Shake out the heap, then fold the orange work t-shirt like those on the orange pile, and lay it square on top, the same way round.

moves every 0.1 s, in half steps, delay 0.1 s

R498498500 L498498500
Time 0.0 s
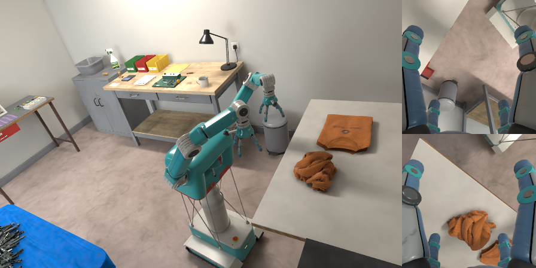C532 R504717540500600500561500579126t500427623i572500623m500572623r428500623e438687523 L549729623500600500439500421126t500573623i573500623m500427623r427500623e533702687

R498494502 L498496502
R498488502e505502490 L498490502e506500500
R498482502e511500481 L498480502e512498499
R498474500e511494481 L498474500e512490499
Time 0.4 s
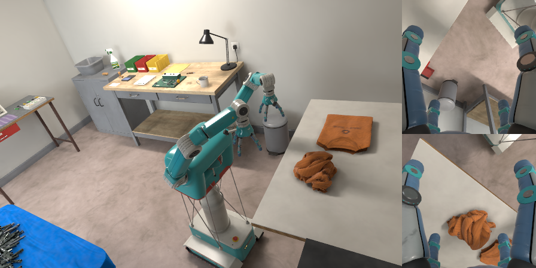C532 R504715541500600500561500579126t500427623i572500623m500572623r428500623e439687521 L549727623500600500439500421126t500573623i573500623m500427623r427500623e535702687

R498468500e509488487 L498468502e508482499
R496462502e509480489 L498462502e506474500
R498456502e509476491 L498456502e506468500
R498448500500500498500e510472495 L498450500e504462498
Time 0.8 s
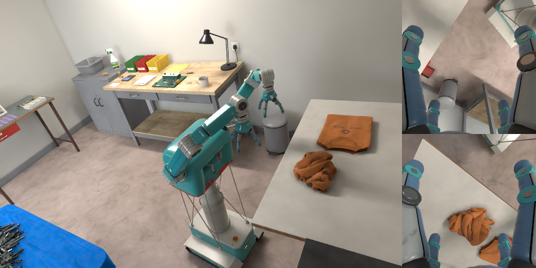C532 R503707541500600500561500580126t500427623i572500623m500572623r428500623e441683519 L549719623500600500439500421126t500573623i573500623m500427623r427500623e536696686

R498444502e512472503 L498444500e504464494
R498450502e510472503 L498448500e504466496
R500458500e506470502 L498458502e502466500
R500460500e506470502 L498460502e502466502
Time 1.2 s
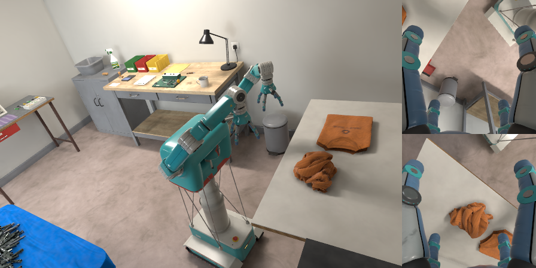C532 R504697541500600500561500579126t500427623i572500623m500572623r428500623e442677519 L549708623500600500439500421126t500573623i573500623m500427623r427500623e537688685

R498456502e506468504 L498458500e502466500
R498458500e504468502 L498460500498500500500e502466500
R498458500e502466502 L498458500e502466500
R498460500e502464502 L500458502e502464500
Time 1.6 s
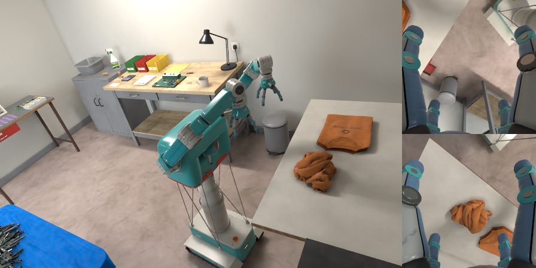C532 R504689541500600500561500579126t500427623i572500623m500572623r428500623e443672520 L548701623500600500439500421126t500573623i573500623m500427623r427500623e537683685

R498456502e500460506 L500456500e502462498
R498458502e500460506 L498458500e502464498
R498460502e498460506 L498458502e502464498
R500460500e498462506 L498460502e502466498
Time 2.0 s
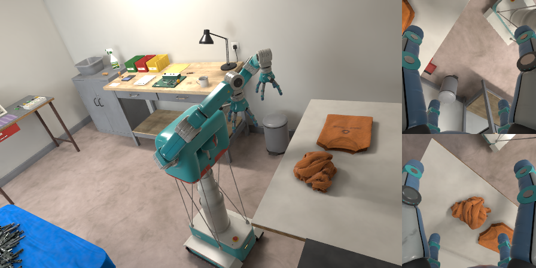C532 R503679541500600500561500580126t500427623i572500623m500572623r428500623e443661521 L549691623500600500439500421126t500573623i573500623m500427623r427500623e537673685

R500462500e500464502 L498462500e502466500
R498462500e500464500 L498464500e504466500
R498460500e500462502 L498462500e502466500
R498458502e500462504 L498460502e502464498
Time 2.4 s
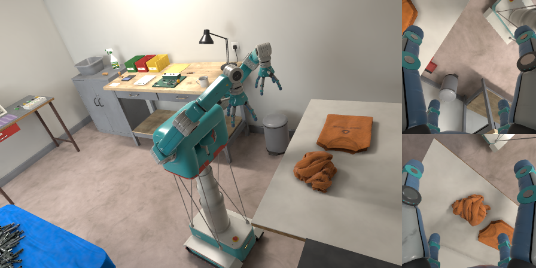C532 R504671540500600500561500579126t500427623i572500623m500572623r428500623e443653522 L549683623500600500439500421126t500573623i573500623m500427623r427500623e538665684

R498460502e500462504 L500458502e500462498
R498460500e500462504 L500458500e500462498
R498460500e500462506 L498460500e500462498
R498462500e500464502 L498464500e500464500
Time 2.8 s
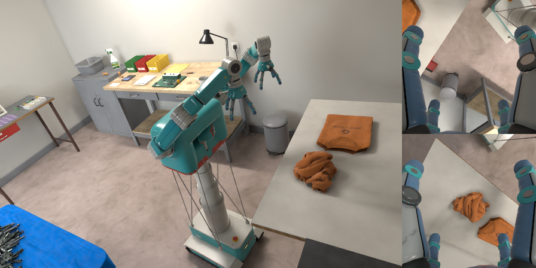C532 R504664540500600500561500580126t500427623i572500623m500572623r428500623e443647522 L549676623500600500439500421126t500573623i573500623m500427623r427500623e538659684

R500462502e502464500 L500464502e500464500
R500460502e500460502 L498458502e500460500
R498456500e500458506 L498454500e500458498
R498458500e500460504 L498458500e500460498
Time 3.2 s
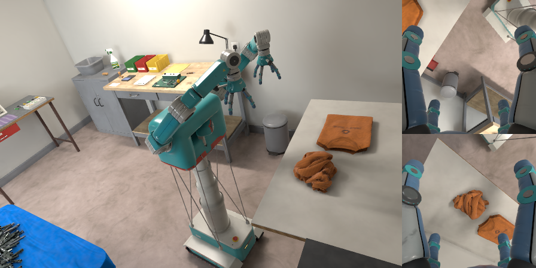C532 R504656540500600500561500579126t500427623i572500623m500572623r428500623e443639523 L549667623500600500439500421126t500573623i573500623m500427623r427500623e538651684

R498464502e502464500 L498464502e500464500
R498462502e502464500 L500462502e500462500
R498460500e500462502 L500460500e500462498
R498460500e500462504 L498460500e502464498
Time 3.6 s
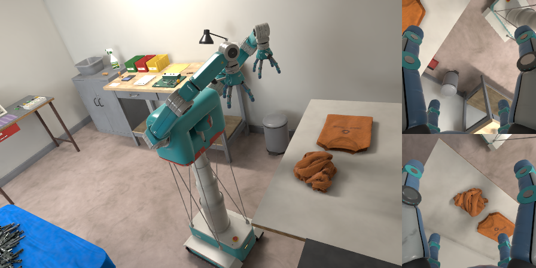C532 R504647540500600500561500579126t500427623i572500623m500572623r428500623e442629524 L549658623500600500439500421126t500573623i573500623m500427623r427500623e537641684

R498462502500500500500e502464502 L496462500e502464500
R498462502e502464500 L498462502e500462500
R500462500e502464500 L498462502e500462500
R498460500e500462502 L498460500e500462500
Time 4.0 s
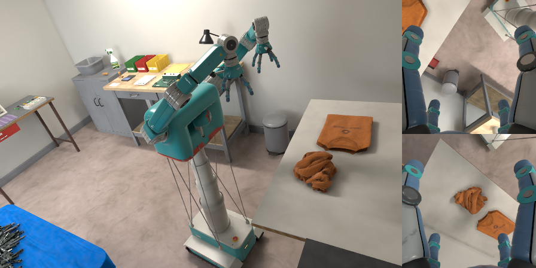C532 R504640540500600500561500579126t500427623i572500623m500572623r428500623e442623524 L549651623500600500439500421126t500573623i573500623m500427623r427500623e537635684

R498460500e500462500 L498462500e500462500
R498462502500500500500e500464496 L498464502e502462500
R498468502e499464492 L498468502e502464504
R498476500e497470490 L498476500e502470504
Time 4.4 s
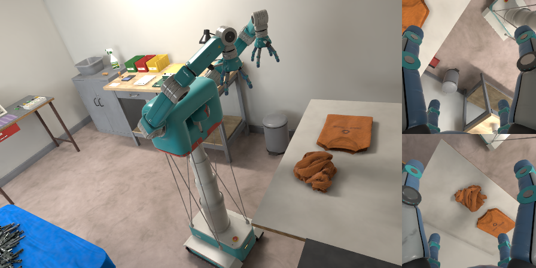C532 R504632540500600500561500580126t500427623i572500623m500572623r428500623e442613523 L549643623500600500439500421126t500573623i573500623m500427623r427500623e537625685

R498482500e500480494 L500482502e500480502
R498490500e500490498 L500490502
Re502498500 L498494502
hold
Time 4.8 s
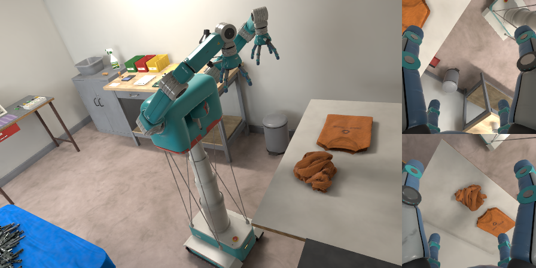C532 R504630540500600500561500579126t500427623i572500623m500572623r428500623e442610522 L549641623500600500439500421126t500573623i573500623m500427623r427500623e537622685

R498496502
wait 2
E497510
E488534
E477568
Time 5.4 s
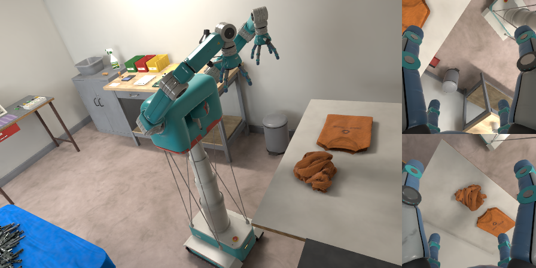C532 R504630540500600500561500579126t500427623i572500623m500572623r428500623e442610522 L549641623500600500439500421126t500573623i573500623m500427623r427500623e537622685

E466599
E459619
E458621
E464606
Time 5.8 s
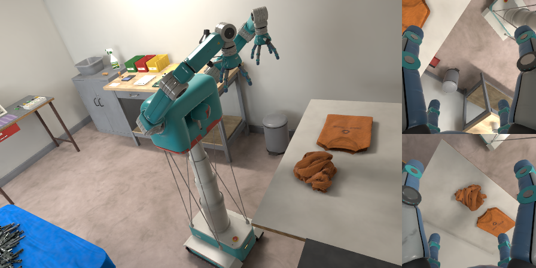C532 R504630540500600500561500579126t500427623i572500623m500572623r428500623e442610522 L549641623500600500439500421126t500573623i573500623m500427623r427500623e537622685

E474575
hold
hold
hold
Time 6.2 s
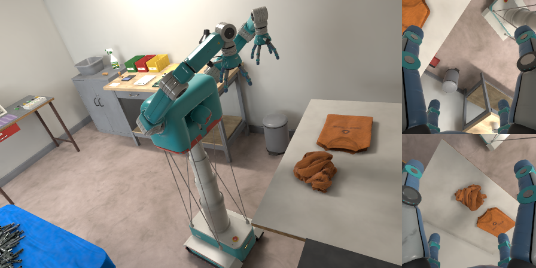C532 R504630540500600500561500579126t500427623i572500623m500572623r428500623e442610522 L549641623500600500439500421126t500573623i573500623m500427623r427500623e537622685

hold
hold
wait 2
E495508
E480533
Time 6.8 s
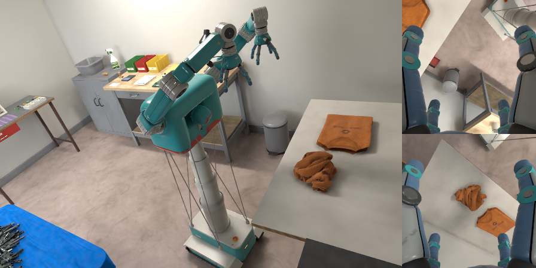C532 R504630540500600500561500579126t500427623i572500623m500572623r428500623e442610522 L549641623500600500439500421126t500573623i573500623m500427623r427500623e537622685

E460564
E444590
E440596
E449581
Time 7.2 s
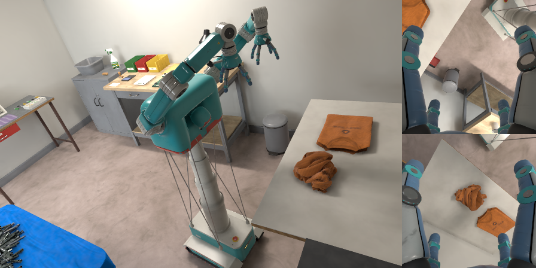C532 R504630540500600500561500579126t500427623i572500623m500572623r428500623e442610522 L549641623500600500439500421126t500573623i573500623m500427623r427500623e537622685

hold
hold
hold
hold
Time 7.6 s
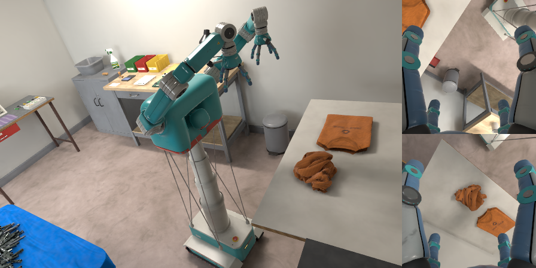C532 R504630540500600500561500579126t500427623i572500623m500572623r428500623e442610522 L549641623500600500439500421126t500573623i573500623m500427623r427500623e537622685

hold
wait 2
B502500501
B509500503
B522500507
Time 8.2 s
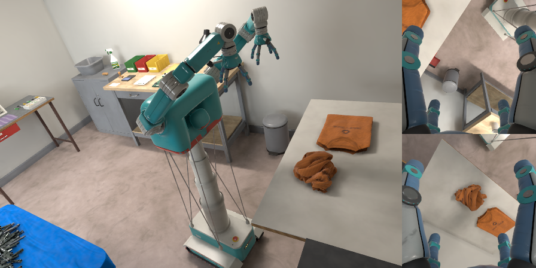C532 R504629540500600500561500580126t500427623i572500623m500572623r428500623e444610521 L549641623501600500439500421126t500573623i573500623m500427623r427500623e539622684

L506500495501500502500 B535500513
B546501518
B555501521
B560501522
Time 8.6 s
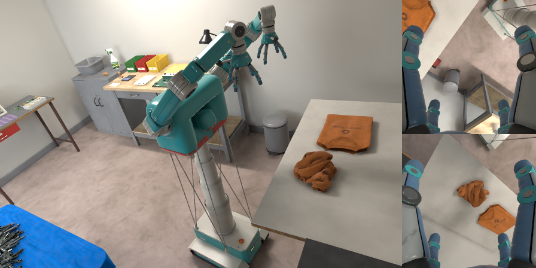C532 R520630533500600500558500582126t500427623i572500623m500572623r428500623e463610511 L563641617500600500442500419126t500573623i573500623m500427623r427500623e551622677

R498496501 L497496502 B560502520
B559502517
B553503511
L498498501 B544503508
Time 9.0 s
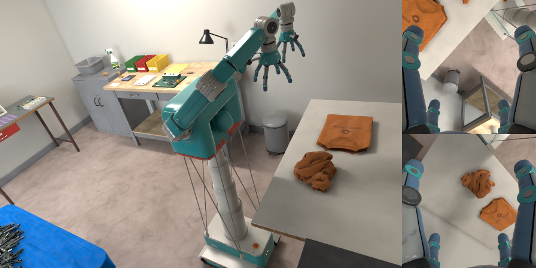C532 R546629523500600500552500585126t500427623i572500623m500572623r428500623e489610498 L582641610500600500448500415126t500573623i573500623m500427623r427500623e565622670

B531504502
B518504495
hold
hold
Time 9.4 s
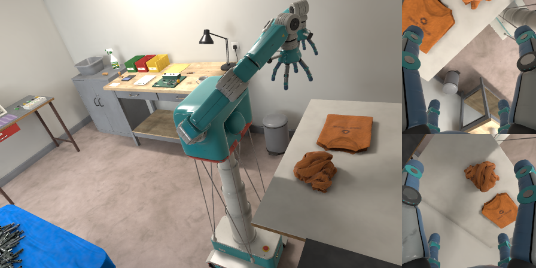C532 R558630520500600500550500587126t500427623i572500623m500572623r428500623e498610494 L591641607500600500450500413126t500573623i573500623m500427623r427500623e571622668

hold
L500498500
hold
hold
